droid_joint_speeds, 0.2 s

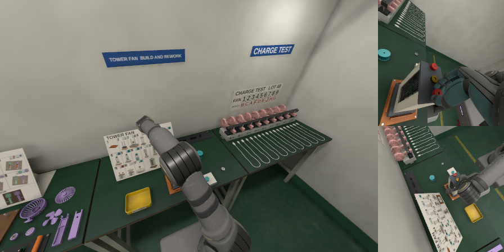R joints -29 34 -17 76 -13 101 142, 456 56 256, 0 0 -100, -63 -78 0, 14, tips 13 25 104, 20 49 105, 6 53 105. Torso joints 568. Base. Camera 21 128 775, 75 -29 -60, -36 -93 0

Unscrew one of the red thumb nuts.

[-0.23, -0.65, 0.17, 0.94, -0.83, -0.97, -1.09, 1.00, 0.000, 0.006, 0.000, 0.000, 0.000, 0.000, -0.005, -0.002, -0.005, 0.000, 0.000, 0.000, 0.00]
